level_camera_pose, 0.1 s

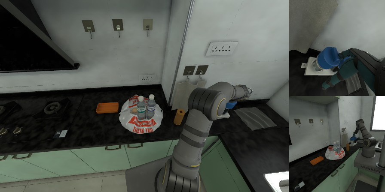R 486 541 486, 0 100 0, 48 0 88, 81, tips 13 -9 104, 18 91 103, 3 90 105. Base. Head -16 44. Camera 729, 0 70 72, 100 0 0
R622635372500600500548500588081t500500500i500500500m500500500 B500500500 E500500

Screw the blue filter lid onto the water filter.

R615636366499600500542500591081i500499500m500499500
